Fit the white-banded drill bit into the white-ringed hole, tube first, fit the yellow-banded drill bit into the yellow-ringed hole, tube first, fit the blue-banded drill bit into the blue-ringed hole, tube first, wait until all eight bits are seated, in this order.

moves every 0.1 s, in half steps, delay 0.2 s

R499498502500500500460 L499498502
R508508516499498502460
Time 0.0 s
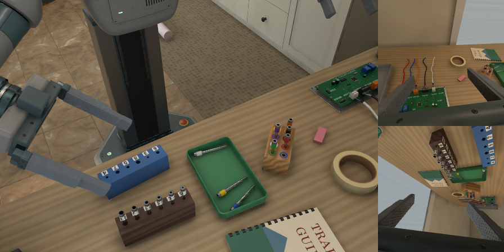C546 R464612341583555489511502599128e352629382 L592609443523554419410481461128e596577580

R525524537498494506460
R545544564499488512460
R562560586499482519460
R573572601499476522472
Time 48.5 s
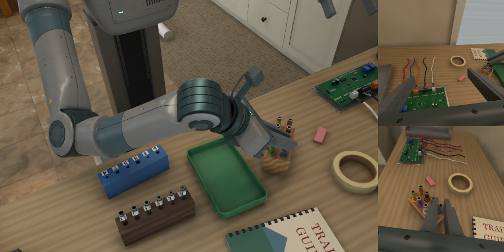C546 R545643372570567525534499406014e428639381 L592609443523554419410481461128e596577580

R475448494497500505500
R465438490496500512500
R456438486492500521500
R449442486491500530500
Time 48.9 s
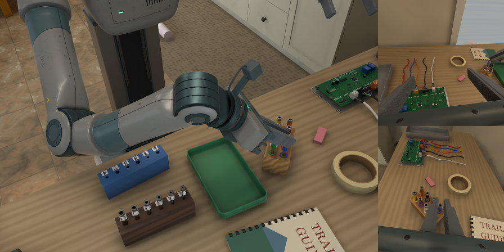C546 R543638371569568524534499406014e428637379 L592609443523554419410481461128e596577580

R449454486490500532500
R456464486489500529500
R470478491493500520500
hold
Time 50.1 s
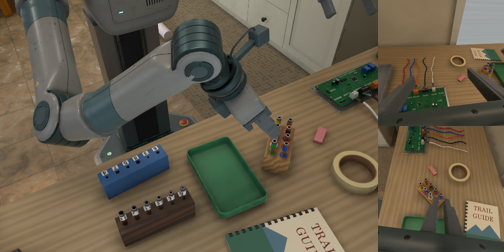C546 R534628368553582519534500406014e429620372 L592609443523554419410481461128e596577580

hold
hold
hold
hold
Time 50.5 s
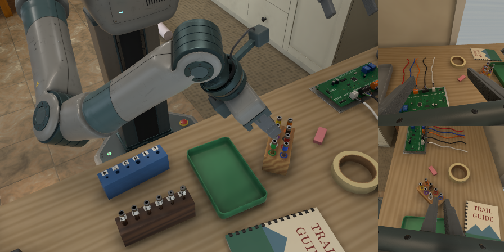C546 R534628368553582519534500406014e429620372 L592609443523554419410481461128e596577580

hold
hold
hold
hold
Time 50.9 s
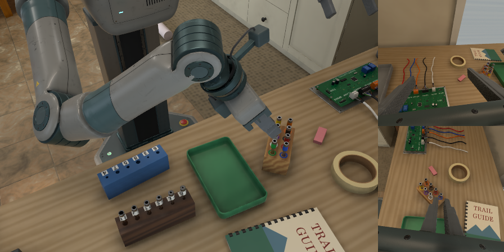C546 R534628368553582519534500406014e429620372 L592609443523554419410481461128e596577580

done
